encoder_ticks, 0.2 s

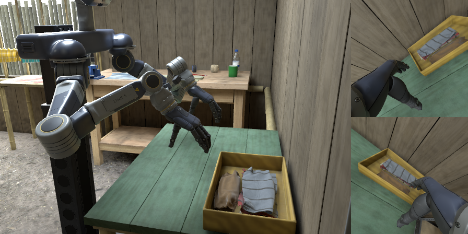R joints 63 69 -78 114 51 -80 44, 487 -224 195, 0 5 -100, 100 2 0, 96, tips 15 -12 123, 21 104 125, 4 106 125, -12 107 121, -28 104 103. L joints 24 57 -65 108 29 -100 56, 488 51 195, 0 -5 -100, -100 4 0, 96, tips 15 12 123, 21 -106 124, 4 -106 125, -12 -106 121, -28 -105 102. Torso joints 570. Base. Camera 681 -1103 580, -25 92 -30, 97 25 -2
2766,2834,1161,3344,2628,1141,2545,96,15,-12,123,21,104,125,4,106,125,-12,107,121,-28,104,103,2317,2699,1309,3282,2375,914,2689,96,15,12,123,21,-106,124,4,-106,125,-12,-106,121,-28,-105,102,570,0,0,2048

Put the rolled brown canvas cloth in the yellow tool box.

2769,2832,1161,3399,2619,1102,2587,96,15,-12,123,21,106,124,4,106,125,-12,107,122,-28,104,102,2365,2685,1307,3341,2379,879,2674,96,15,12,123,21,-106,124,4,-106,125,-12,-106,121,-28,-105,102,570,0,0,2048
